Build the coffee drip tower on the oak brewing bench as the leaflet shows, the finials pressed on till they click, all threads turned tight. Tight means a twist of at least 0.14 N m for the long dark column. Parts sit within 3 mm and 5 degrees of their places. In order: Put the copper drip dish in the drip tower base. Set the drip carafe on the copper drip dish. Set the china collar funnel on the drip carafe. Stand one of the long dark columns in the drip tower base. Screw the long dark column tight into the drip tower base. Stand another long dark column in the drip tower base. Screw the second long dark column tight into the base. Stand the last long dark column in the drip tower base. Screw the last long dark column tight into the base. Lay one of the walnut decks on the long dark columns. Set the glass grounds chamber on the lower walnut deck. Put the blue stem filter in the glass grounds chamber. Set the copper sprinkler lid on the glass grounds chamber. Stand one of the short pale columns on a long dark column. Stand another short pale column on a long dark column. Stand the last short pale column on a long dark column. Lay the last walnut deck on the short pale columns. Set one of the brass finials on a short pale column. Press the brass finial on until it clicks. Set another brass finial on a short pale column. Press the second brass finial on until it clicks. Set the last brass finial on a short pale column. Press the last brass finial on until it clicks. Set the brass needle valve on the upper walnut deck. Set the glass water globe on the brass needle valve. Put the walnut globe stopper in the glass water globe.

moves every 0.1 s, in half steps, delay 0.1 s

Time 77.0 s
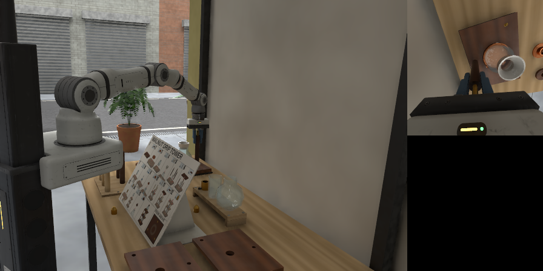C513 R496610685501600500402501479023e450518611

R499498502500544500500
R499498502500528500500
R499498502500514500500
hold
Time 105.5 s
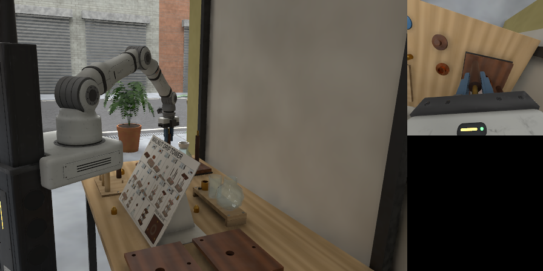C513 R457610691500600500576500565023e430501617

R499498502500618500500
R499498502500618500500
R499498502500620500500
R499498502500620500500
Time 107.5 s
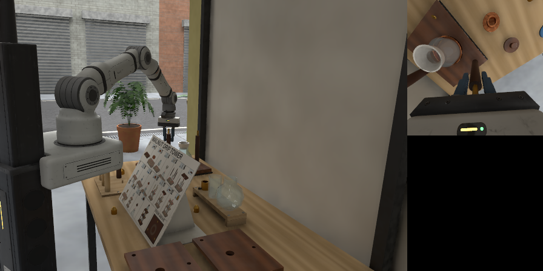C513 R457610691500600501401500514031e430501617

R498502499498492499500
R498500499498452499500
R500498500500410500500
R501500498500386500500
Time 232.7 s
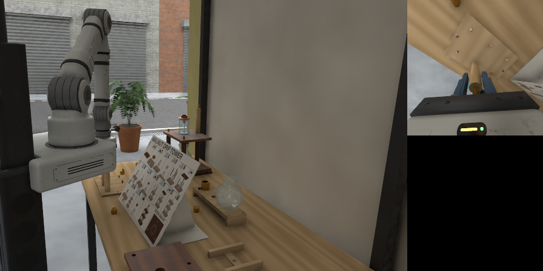C513 R394620604500600500592500461027e394468598

hold
hold
hold
R500480500
R502460501
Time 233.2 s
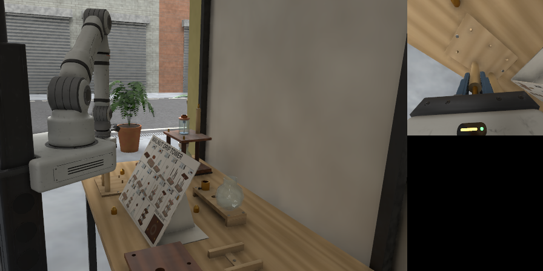C513 R394619604500600500592500461023e394468598

R512434515
R524422534
R540424558
R552436572
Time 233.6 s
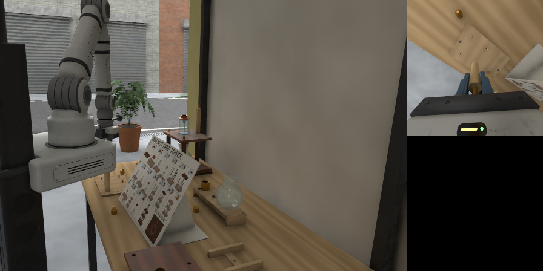C513 R399604610500600500592500461023e397456586

R558444581
R560444585
R559444584
R559444584
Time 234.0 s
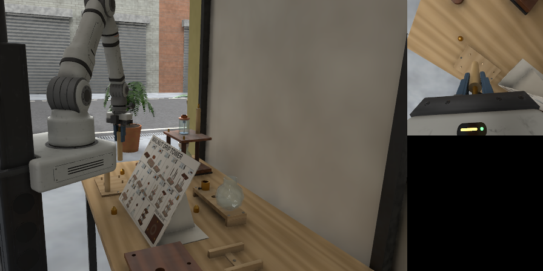C513 R411592627500600500592500461023e403453581

R559444584
R560444582
R558444581
R557446583
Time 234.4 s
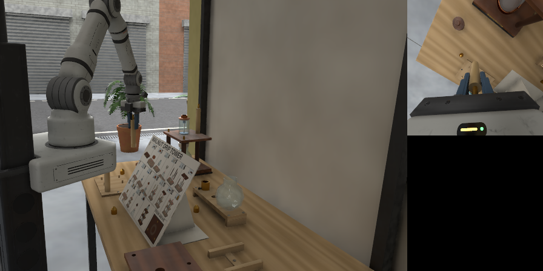C513 R422582642500600500592500461023e407454581

R559446584
R559446584
R559444584
R559444584
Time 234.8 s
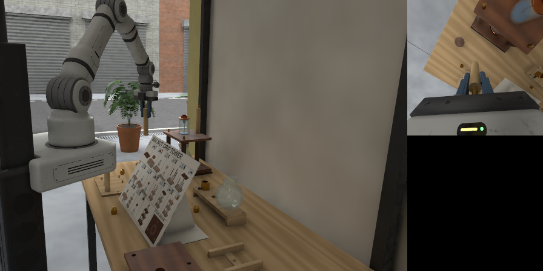C513 R434571659500600500592500461023e412458585

R559444584
R560448582
R560456585
R559470586
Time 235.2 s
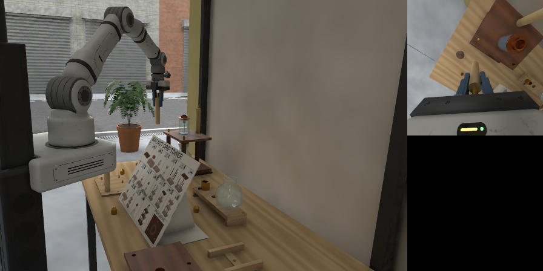C513 R447558678500600500592500461023e419470595

R555502579
R548530567503500499500
R533540546
R518532528
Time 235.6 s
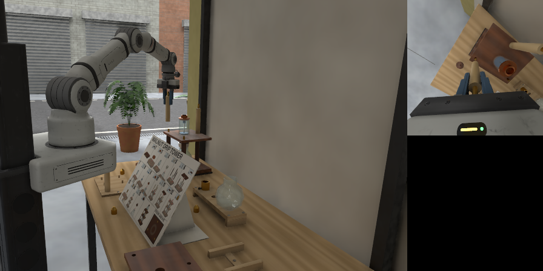C513 R457561691500600500592500461023e424484604

R507516511
hold
hold
hold
hold
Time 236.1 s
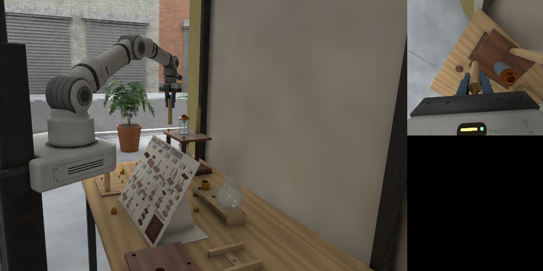C513 R458564693500600501592500461023e426491607

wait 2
R498502499
R499504497
R499508494
R499508494
R497508493
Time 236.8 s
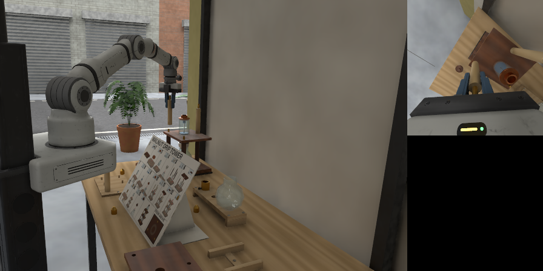C513 R458565693500600501592500461023e426491606

R496508495
R496508495
R496508495
R497508493
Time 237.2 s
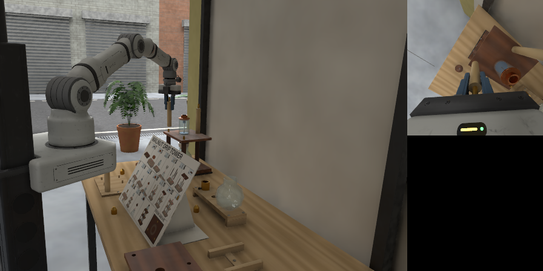C513 R457567692500600501592500461023e425490606

R497510493
R498508496
R499510497
R498510499
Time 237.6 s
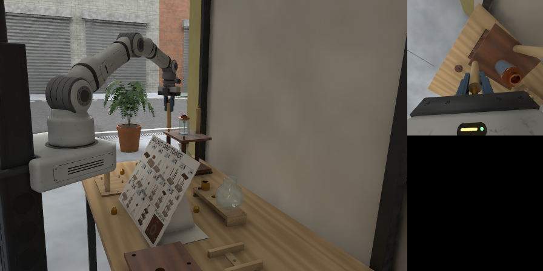C513 R457569691500600501592500461023e425489606

R500510500
R500510500
R500510500
R500510500
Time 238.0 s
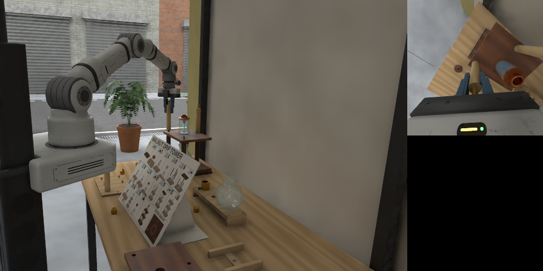C513 R457571691500600501592500461023e425490606

R500510500
R500510500
R500510500
R500508500
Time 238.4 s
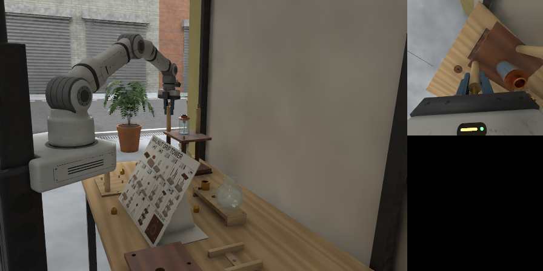C513 R457574691500600501592500461023e425490606

hold
R500500500
hold
hold
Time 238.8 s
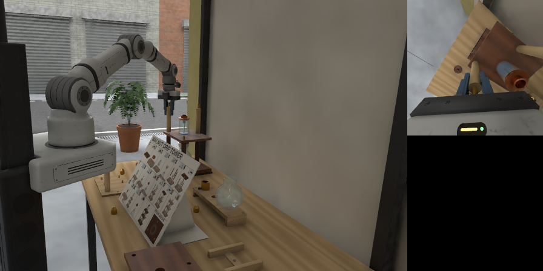C513 R457574691500600501592500461023e425491606

hold
hold
hold
R500500500500500500517
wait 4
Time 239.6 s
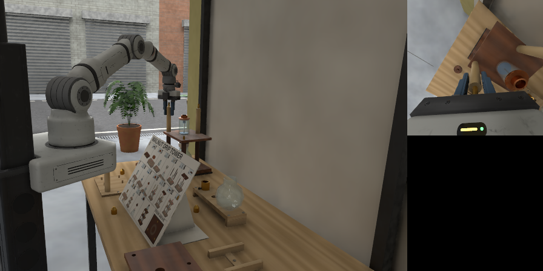C513 R457574691500600501592500461038e426491606

hold
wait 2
R499482497
R498464499
R500436500
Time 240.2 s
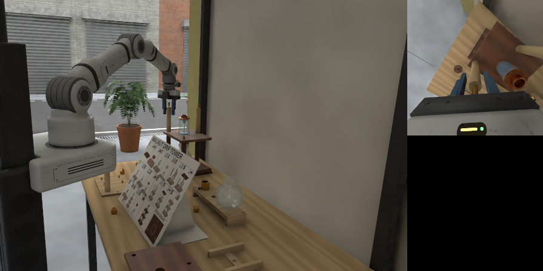C513 R457571691500600501592500461040e425489606

R500418500
R500412500
R500418500
R500440500
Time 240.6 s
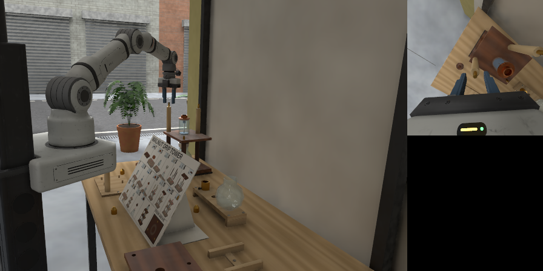C513 R457556691500600501592500461040e425485604

R500460500
R500480500
hold
hold
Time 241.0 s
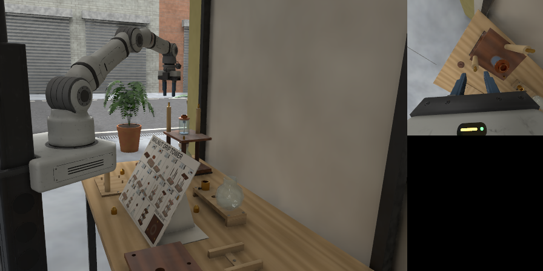C513 R457549691500600501592500461040e424484603

hold
R501500498500500500506
hold
hold
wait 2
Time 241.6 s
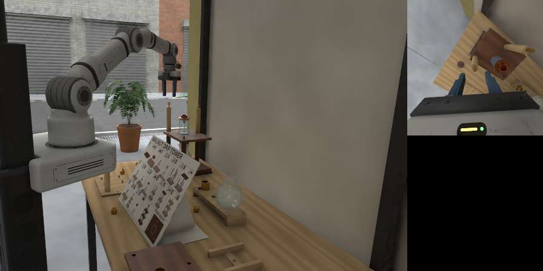C513 R457549691500600501592500461046e424484603

R498498499
hold
hold
hold
B496500500
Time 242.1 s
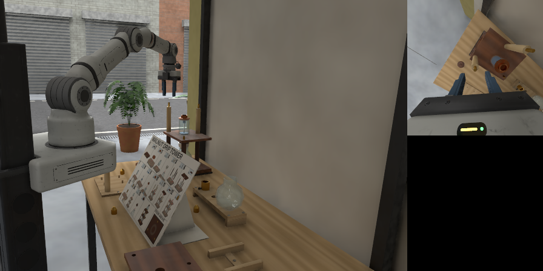C513 R457549690500600501592500461046e424484603

B485500500
B474500500
R496494495 B469500500
B473500500
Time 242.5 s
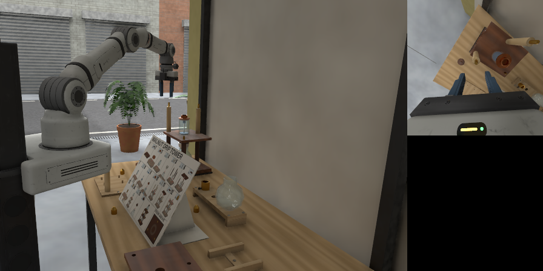C513 R451548683500600501592500461046e419484596

hold
hold
hold
hold
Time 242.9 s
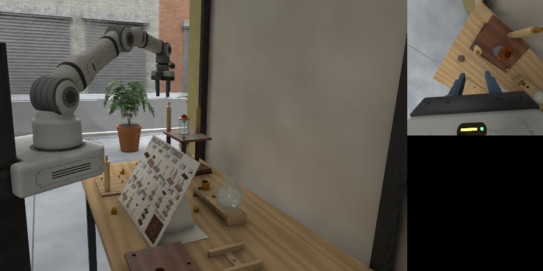C513 R450549681500600501592500461046e417484593

hold
hold
hold
R492506483
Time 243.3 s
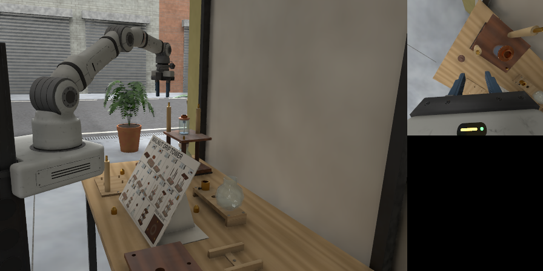C513 R450549681500600501592500461046e417484593

R483514463
R468526438
R459536418
R453540405
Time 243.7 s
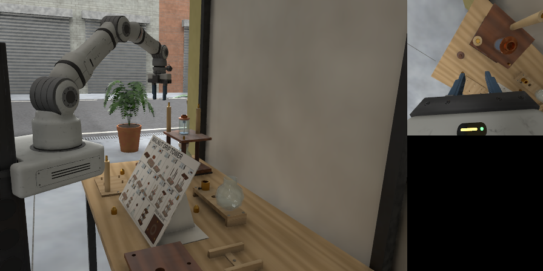C513 R444554670500600501592500461046e413470585

R451542401
R451544401
R451546401
R452544399
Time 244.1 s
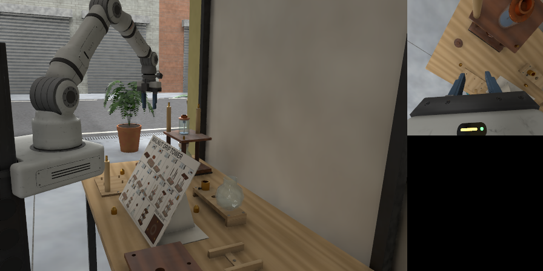C513 R434563650500600501592500461046e408457574

R452544399
R452544399
R451544401
R451544401
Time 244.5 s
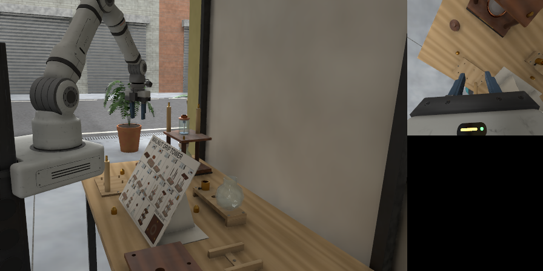C513 R424573629500600501592500461046e404450565

R451544401
R452546402
R452544402
R451544401
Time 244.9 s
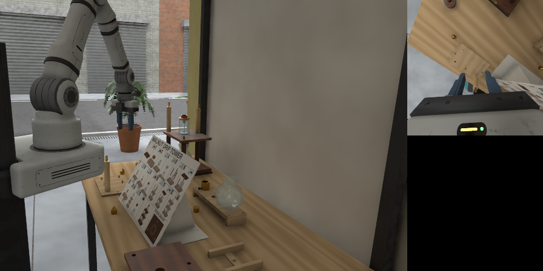C513 R414582609500600501592500461046e400446560

R452544402
R456546411
R462546425
R474540446
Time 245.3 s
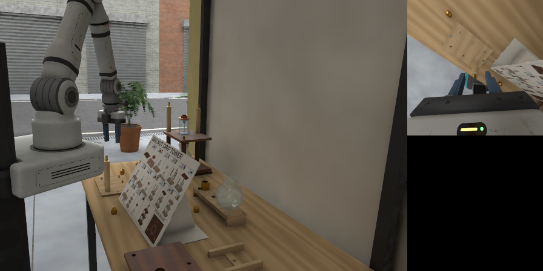C513 R406590593500600501592500461046e398445559

R484530464
R493516484
hold
hold
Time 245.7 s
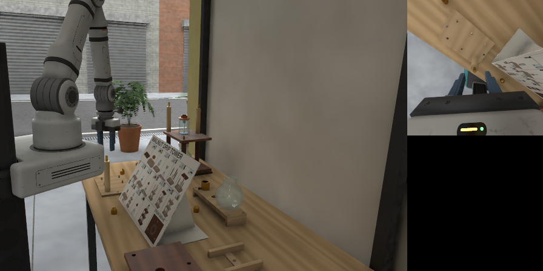C513 R403596587500600501592500461046e398447563

hold
R500500500
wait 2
R497514501
R497532501
R499554502
